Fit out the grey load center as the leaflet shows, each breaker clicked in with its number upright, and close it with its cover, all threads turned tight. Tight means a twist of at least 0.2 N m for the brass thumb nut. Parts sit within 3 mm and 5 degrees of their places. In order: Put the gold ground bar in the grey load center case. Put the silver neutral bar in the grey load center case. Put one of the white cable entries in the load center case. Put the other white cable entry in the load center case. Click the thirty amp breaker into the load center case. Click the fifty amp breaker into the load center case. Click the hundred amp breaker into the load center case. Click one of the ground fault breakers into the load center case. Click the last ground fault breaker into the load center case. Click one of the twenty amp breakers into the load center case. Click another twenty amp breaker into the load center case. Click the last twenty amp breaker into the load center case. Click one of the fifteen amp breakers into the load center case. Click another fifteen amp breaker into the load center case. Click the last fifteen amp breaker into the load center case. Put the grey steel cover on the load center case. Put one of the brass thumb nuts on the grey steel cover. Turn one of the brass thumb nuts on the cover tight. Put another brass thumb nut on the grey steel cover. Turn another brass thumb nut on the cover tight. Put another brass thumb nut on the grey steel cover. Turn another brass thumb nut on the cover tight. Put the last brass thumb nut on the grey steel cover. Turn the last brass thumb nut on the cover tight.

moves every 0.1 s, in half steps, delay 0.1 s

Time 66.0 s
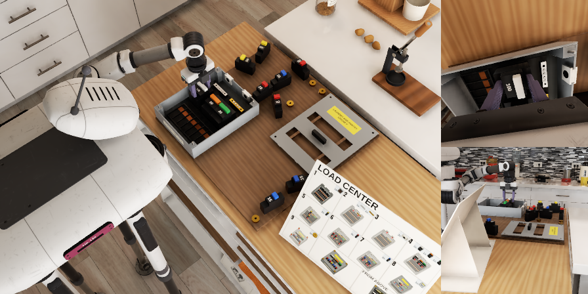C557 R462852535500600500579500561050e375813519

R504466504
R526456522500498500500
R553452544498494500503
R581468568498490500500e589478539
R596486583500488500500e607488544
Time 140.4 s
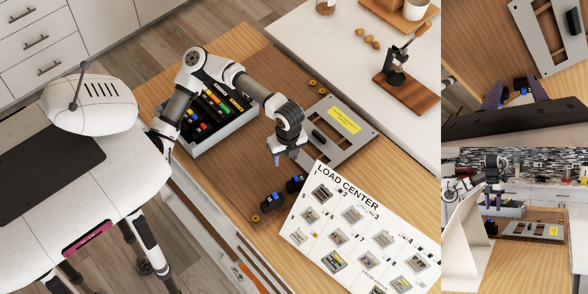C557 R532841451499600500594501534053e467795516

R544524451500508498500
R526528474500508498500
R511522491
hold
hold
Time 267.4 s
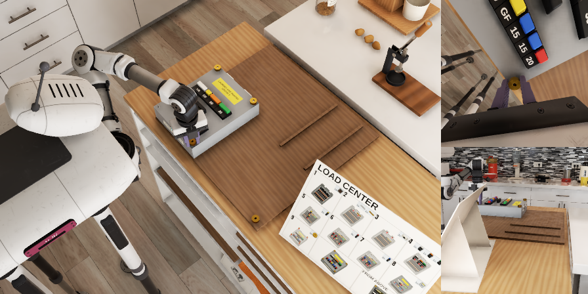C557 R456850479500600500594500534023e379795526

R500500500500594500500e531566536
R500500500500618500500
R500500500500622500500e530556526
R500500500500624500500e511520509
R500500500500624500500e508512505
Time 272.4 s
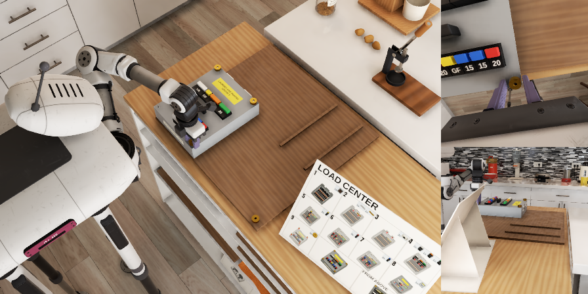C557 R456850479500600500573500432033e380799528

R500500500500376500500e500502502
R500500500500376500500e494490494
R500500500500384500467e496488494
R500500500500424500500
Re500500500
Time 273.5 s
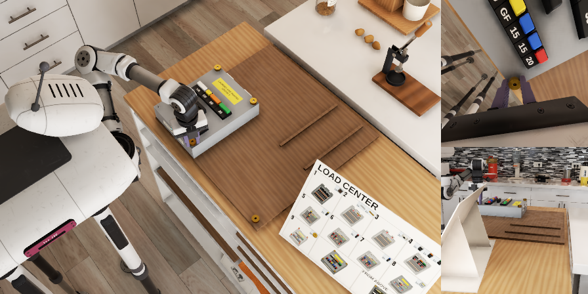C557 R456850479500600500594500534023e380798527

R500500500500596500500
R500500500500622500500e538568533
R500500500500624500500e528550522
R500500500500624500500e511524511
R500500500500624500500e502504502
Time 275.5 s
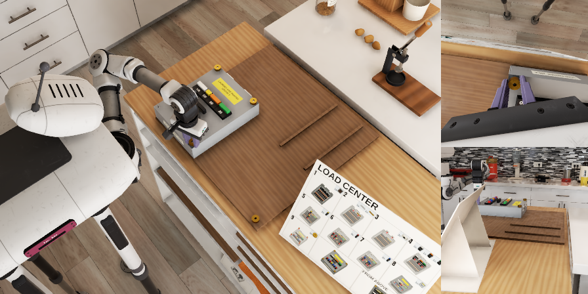C557 R456850478500600499420500560023e387810533

R502498502502624498500e494492498
R502498502502624500500e506510506
R502498502502616500510
R502498502500576500500
hold
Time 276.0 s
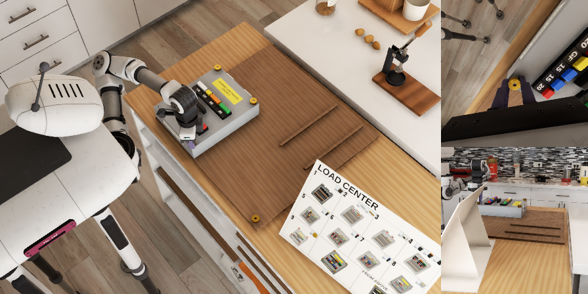C557 R456850479500600500504500600023e388813534

hold
R500500500500492498500e492490495
R500500500500452500500e475462488
R500500500500406500500
R500500500500380500500e456420467
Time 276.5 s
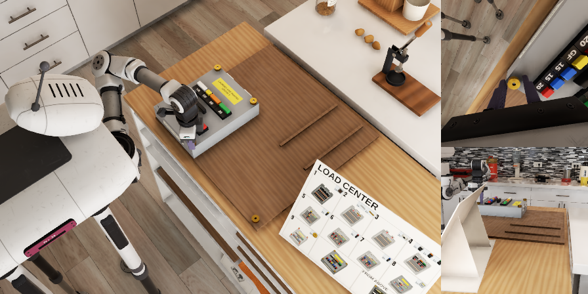C557 R456850479500600500497500600033e388813534

R500500500500376500500
R500500500500376500500e478456478
R500500500500376500500e492490495
R500500500498378498500e496504500
R500498500500376498500e498504502
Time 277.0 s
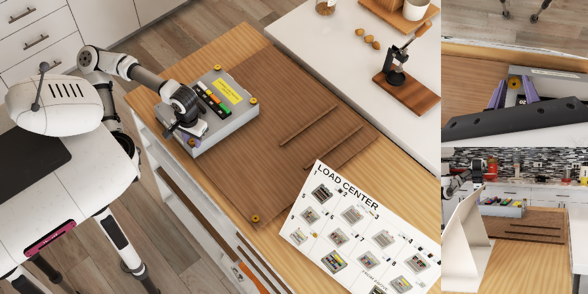C557 R456850479499600500410499543033e381799528

R500500500500376500500e502506504
R500500500498376500500e504504500
R500500500498376500500e500500500
R500500500500376500500e498498500
R500500500500376500500e500498498
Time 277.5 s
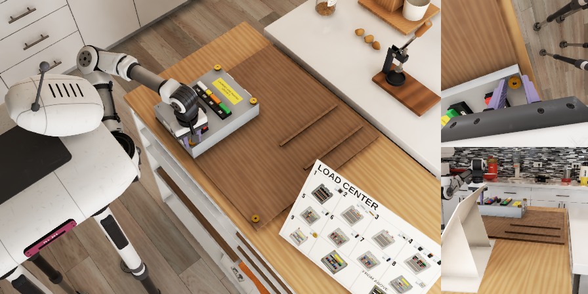C557 R456850479500600500414499449033e381799528

R500500500500376500500e498498498
R500500500500376498500e498500500
R500500500500376500500e500504502
R500500500500376500500e502504502
R500500500500376500500e502504502
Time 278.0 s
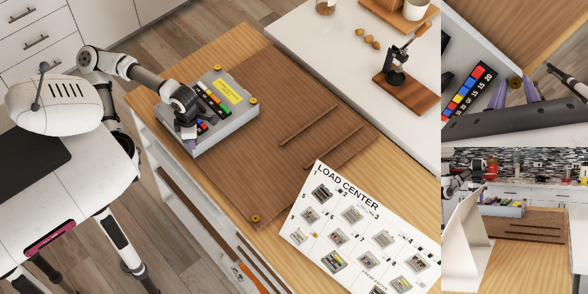C557 R456850479500600499516500401033e381799528

R500500498500376500500e500500502
R500500498500376500500e500498500
R500500500500376500500e496496498
R500500500500376498500e496498498
R500500500500376500500e498498500
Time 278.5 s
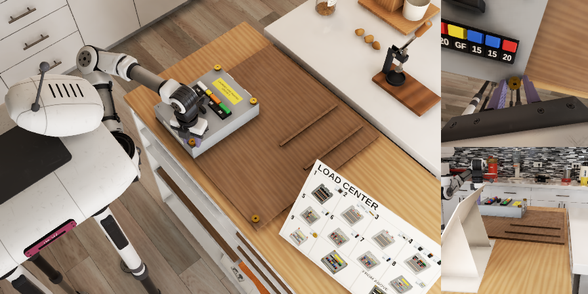C557 R456850479500600500595500469033e381799528

R500500500500384500467e491478487
R500500500500424500500
R500500500500468500500
hold
hold
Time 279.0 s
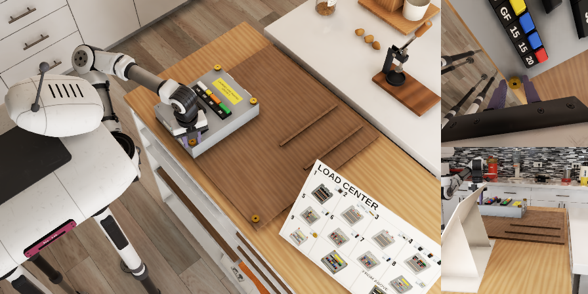C557 R456850479500600500594500534030e379795525

hold
R500500500500508500500
R500500500500546500500
R500500500500588500500e527562536
R500500500500610500500
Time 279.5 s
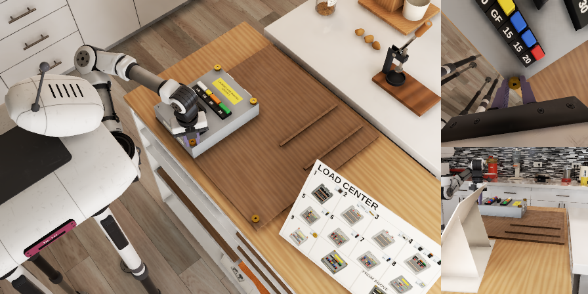C557 R456850479500600500599500514023e380797527

R500500500500616500500e530558528
R500500500500616500500e517534515
R500498500500616500500e508516507
R500498500500616500500e502504502
R500498500500616500500e500500500
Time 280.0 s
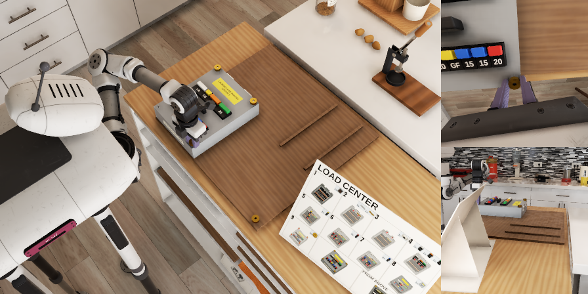C557 R456850479500600499564500424023e386809533

R500498500500616500500e494492498
R500498500500616500500e498496500
R498498502500616500500e502502500
R498498502500616500500e502502500
R500498502502616500500e500500500
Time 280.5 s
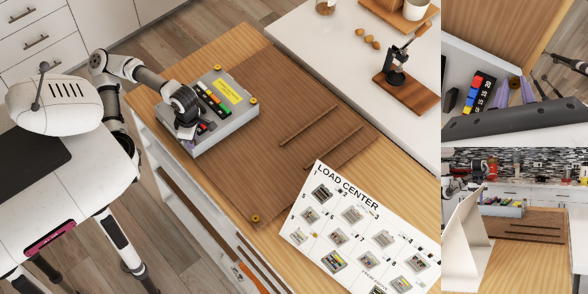C557 R456850478500600499469499405023e386809533

R500498502502616500500e504504502
R500498502500616500500e500500500
R500498502500616500500e496496500
R500498502502616500500e496492498
R500498502502616500500e498496500
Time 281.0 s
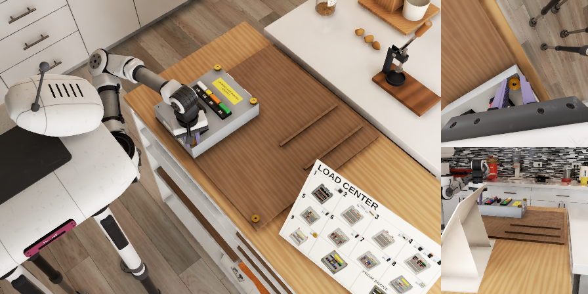C557 R456850478500600499403499477023e386810533

R500498502502616500500e502502502
R500498502502616500500e498496500
R500498502500616500500e496498500
R500498502500616500500e496496498
R500498502502616500500e498498500
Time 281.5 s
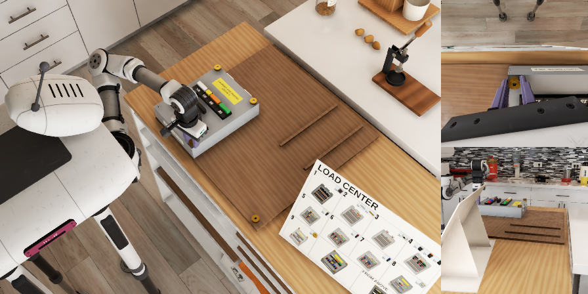C557 R456850478500600500423500563023e386809533

R500498502502610498500e504508502
R500498502500572500500
R500498500500532500500
hold
hold
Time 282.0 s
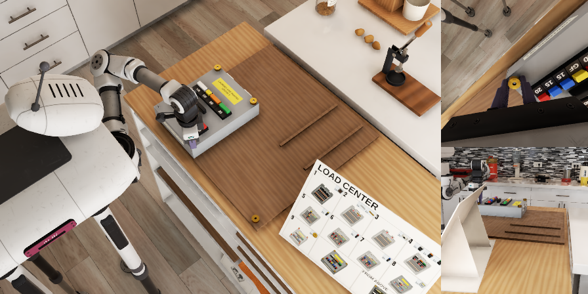C557 R456850479500600500484500599024e387811534

R498498502500500500512
hold
hold
hold
R500500500
hold
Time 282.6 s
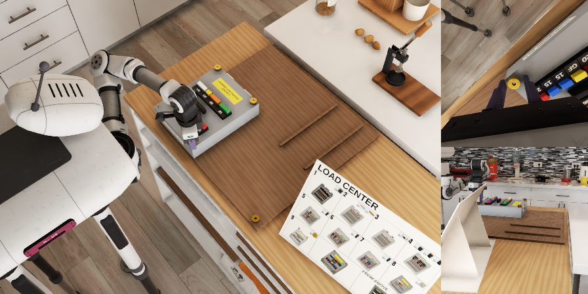C557 R456849479501600500484500599036e387812534

hold
hold
R500486500
R502472496500498500500
R519466481500486500500
R539472463500470500500e545432483
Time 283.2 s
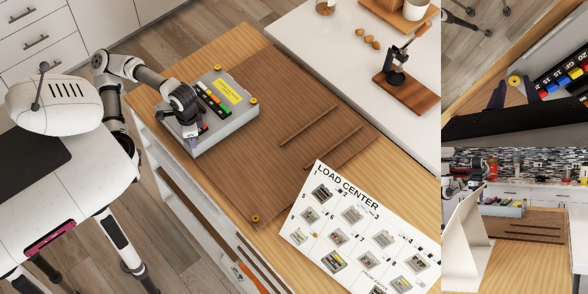C557 R457846478501600500483500599036e388810533

R562484443500450500500e572412473
R576492427500434500503e606430476
R582496420500422500500e636468482
R582500418498414500500e648500483
R579500416498408498500e648516477
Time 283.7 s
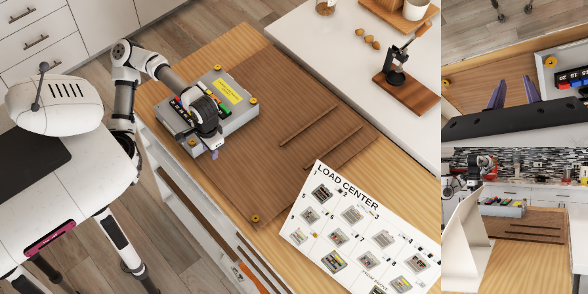C557 R472843464500600501442499581036e410794529

R575500413498408498500e643518465
R571500409498408498500e632512452
R569502407500408500500e621506441
R565502405500408498500e611504434
R561502402498408498500e604508428
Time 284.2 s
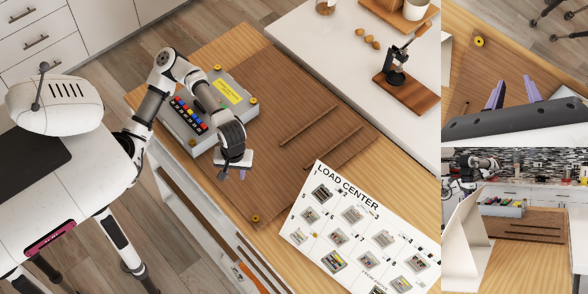C557 R492843440499600501400499507039e445797518

R556508400498408498500e596512425
R551518404498410498500e586518424
R538536425498416498500e564524443
R526550450498424500500e539516463
R512550475498440500500e517508483
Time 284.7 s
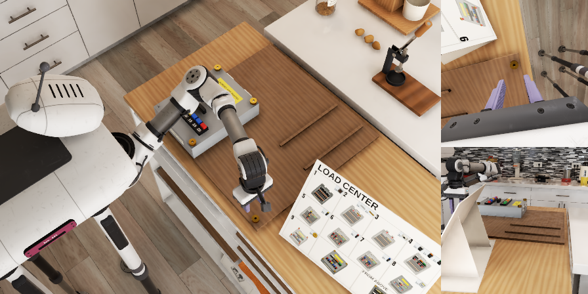C557 R504848418499600500424500435039e467799501

R505540488500456498500
R500522496500476498500
hold
hold
hold
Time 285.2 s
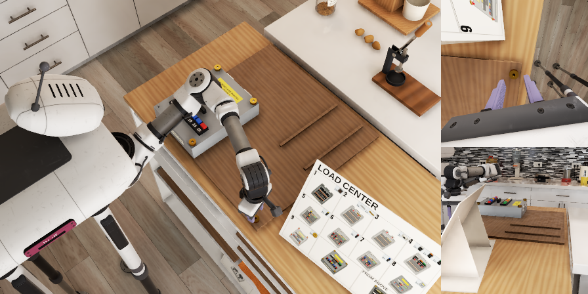C557 R505854415500600500444500417039e470800498

hold
R500514502
R500530504
R500546504
R500550502
R500544500
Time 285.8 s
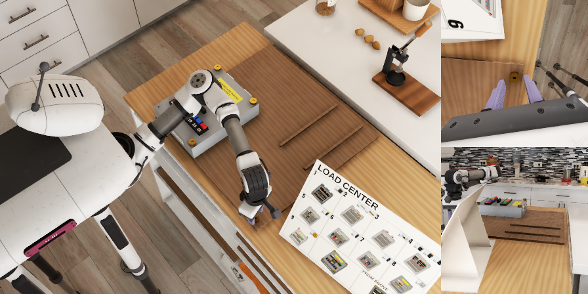C557 R505859416500600500444500417039e470802499

R500528498
R500514500
hold
hold
hold
R500500500500500500461
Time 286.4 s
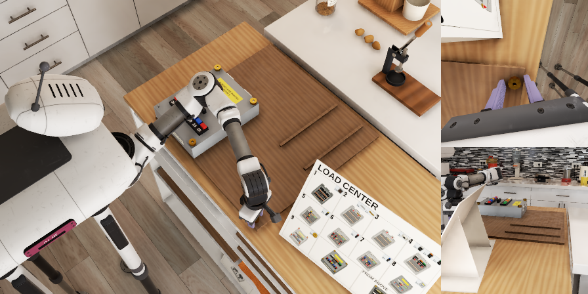C557 R505866416500600500444500417039e471805499

hold
hold
hold
hold
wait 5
R500476502500486500500
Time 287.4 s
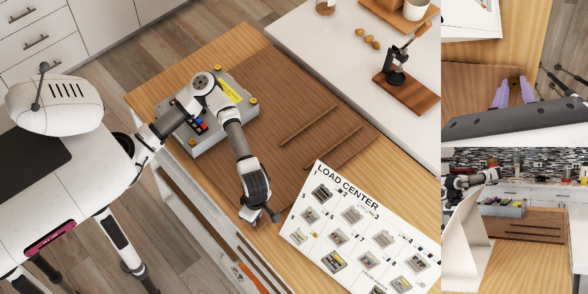C557 R505866416500600500444500417023e471805500

R498448504500468500500e494492504
R495418518500448500500e485486513
R491406535500434500500e466466522
R483404569500420500500e447470544
R471416598500412500500e425480565
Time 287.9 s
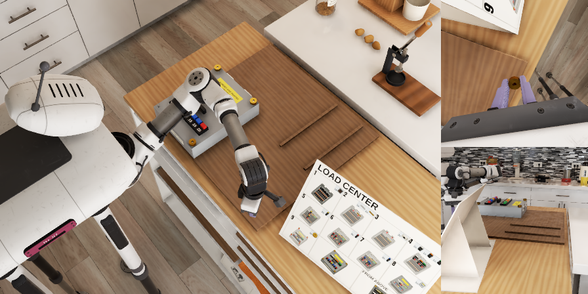C557 R505852420500600500473500404023e467801502

R461444621500410502500e400482581
R454468633500410502500e378478581
R444488636500408502500e364482576
R438496634500408502500e353488567
R428500631502408502500e345492555
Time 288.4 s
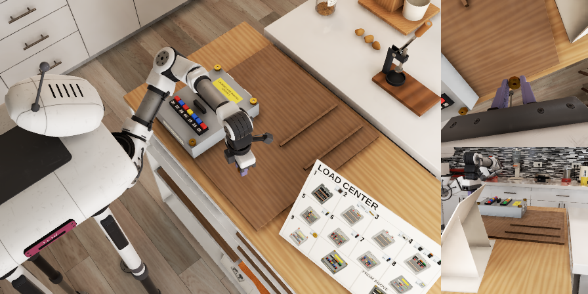C557 R494839449501600499550499413023e441796520

R420502626502408502500
R411502620500408500500
R405502615500408500500
R400500609500408502500e330504491
R394500602500408502500e333508475
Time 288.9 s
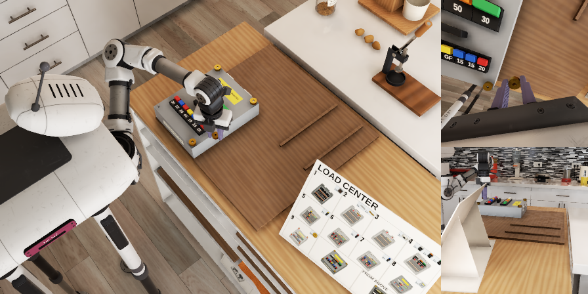C557 R474839480501600500597499477023e399795529

R388502598500408502500e335512460
R385502596500408502500e340512442
R381502593500408502500e351514427
R383502588500408502500e366512418
R394506574500414502500e392508420
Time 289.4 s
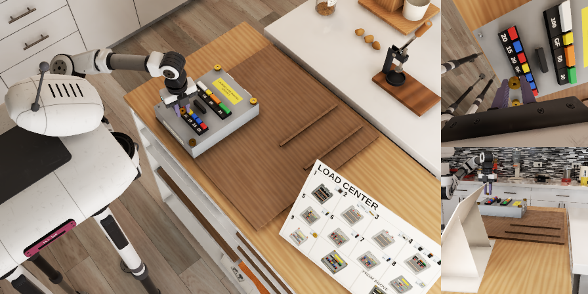C557 R446839504500600499584500555023e358798517

R413510562500424502500e419504430
R439516544502442500500
R460520529502458500500
R481514515500476500500
R494506506
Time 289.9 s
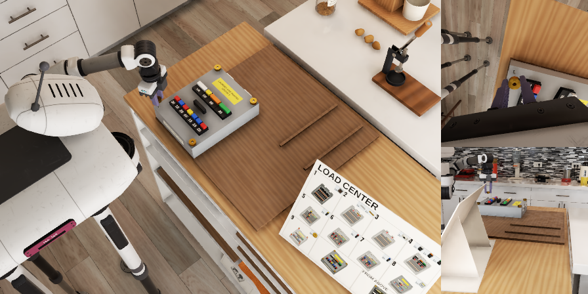C557 R426841518501600500538500592023e339800501

hold
hold
R502502498500502500500
R502508498
R502520498500502500500
R500528500
